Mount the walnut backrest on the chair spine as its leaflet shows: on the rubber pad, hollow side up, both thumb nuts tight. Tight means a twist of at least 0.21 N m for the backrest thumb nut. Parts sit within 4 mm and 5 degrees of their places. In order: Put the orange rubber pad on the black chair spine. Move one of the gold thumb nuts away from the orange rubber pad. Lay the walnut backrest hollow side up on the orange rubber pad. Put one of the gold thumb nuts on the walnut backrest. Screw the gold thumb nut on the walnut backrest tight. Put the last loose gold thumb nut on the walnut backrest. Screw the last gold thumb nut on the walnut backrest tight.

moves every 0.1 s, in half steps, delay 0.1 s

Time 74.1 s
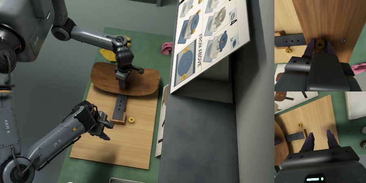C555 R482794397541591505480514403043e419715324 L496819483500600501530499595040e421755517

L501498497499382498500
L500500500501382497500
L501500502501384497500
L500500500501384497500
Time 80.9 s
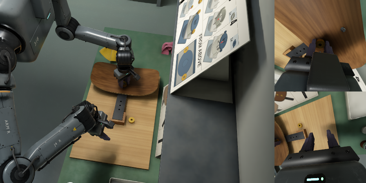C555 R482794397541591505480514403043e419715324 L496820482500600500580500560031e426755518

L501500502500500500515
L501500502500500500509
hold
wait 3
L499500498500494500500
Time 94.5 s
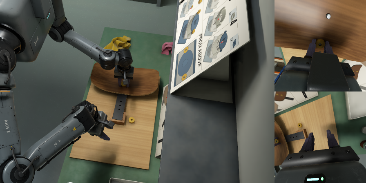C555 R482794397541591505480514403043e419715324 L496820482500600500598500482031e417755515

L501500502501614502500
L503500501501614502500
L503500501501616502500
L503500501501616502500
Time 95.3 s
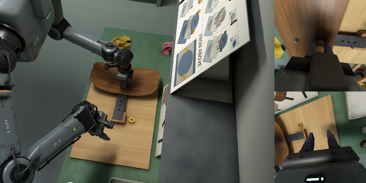C555 R482794397541591505480514403043e419715324 L496820483499600501466501406031e414755518

L503500501500614500500
L502500499500616500500
L502500499501616502500
L502500499501614502500
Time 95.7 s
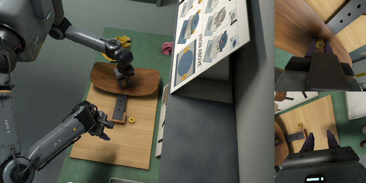C555 R482794397541591505480514403043e419715324 L496820483500600501403501475031e417755519

L502500499501614502500
L502500499501616502500
L502500499501616502500
L502500499501614502500
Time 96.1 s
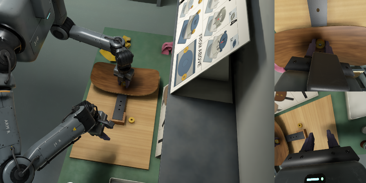C555 R482794397541591505480514403043e419715324 L496820483501600501418500558031e422755519

L500500500501612502500e528498500
L500500500501592502500e517500500
L500500500501564502500e506500498
L501500502500534500500
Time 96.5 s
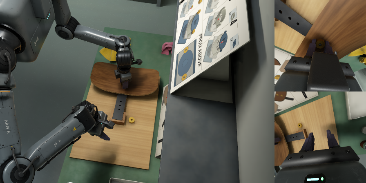C555 R482794397541591505480514403043e419715324 L496820482501600501474500596031e426755519

hold
hold
hold
hold
L501500502500504500500
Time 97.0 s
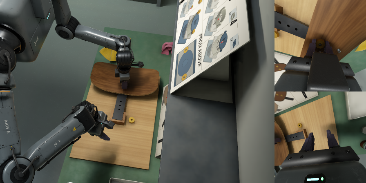C555 R482794397541591505480514403043e419715324 L496820482501600501489500599031e426755520

L501500502500512500500e496500495
L501500502500520500500
L501500502500528500500
L501500502501532502500e501500497
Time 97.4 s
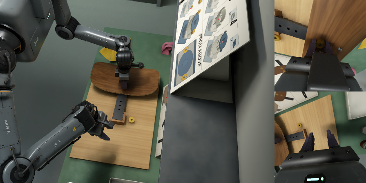C555 R482794397541591505480514403043e419715324 L496820482501600500500500600031e426755519

L501500502501532502500
L501500502500532500500e497500499
L501500502500532500500
L501500502500532500500e496500500
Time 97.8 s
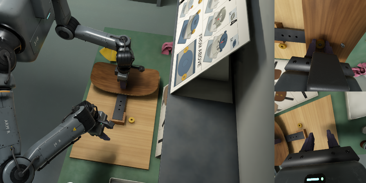C555 R482794397541591505480514403043e419715324 L496820482500600500524499597031e426755519

L501500502500532500500
L501500502500524500500
L501500502500516500500
L501500502500500500500
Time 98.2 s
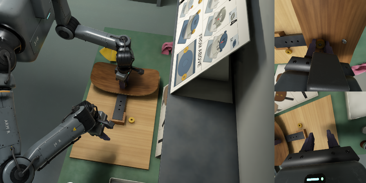C555 R482794397541591505480514403043e419715324 L496820482500600500542500591031e426755519

hold
hold
hold
hold
L501500502500514500500e496500500
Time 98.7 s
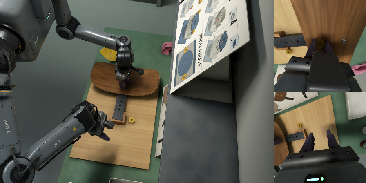C555 R482794397541591505480514403043e419715324 L496820482500600500542500591031e426755519

L501500502500530500500e493500499
L501500502500538500500
L501500502500538500500
L501500502500524500500
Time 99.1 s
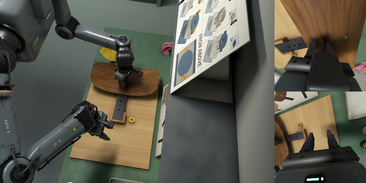C555 R482794397541591505480514403043e419715324 L496820482501600500563500578031e426755520

hold
hold
L499500503502502499514
hold
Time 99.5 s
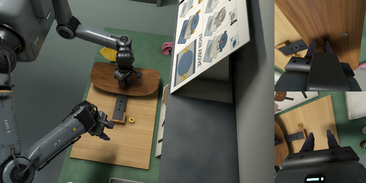C555 R482794397541591505480514403043e419715324 L496820482501600500565500576030e427755520

hold
hold
L500500500
hold
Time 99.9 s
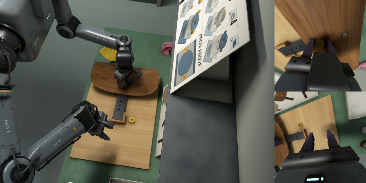C555 R482794397541591505480514403043e419715324 L496820483501600500566499575044e427755521

hold
hold
L500492500e485502480
L500484500e477504464
L499474496e478502451
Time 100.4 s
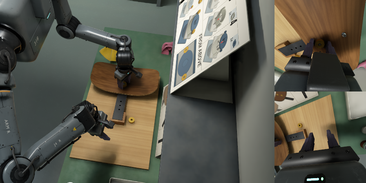C555 R482794397541591505480514403043e419715324 L496820483501600501566499575044e426755519

L501466497500496500500e480498439
L501462493500484500500e480494435
L502464488499470503500e482492440
L503470481499452503500e488494460
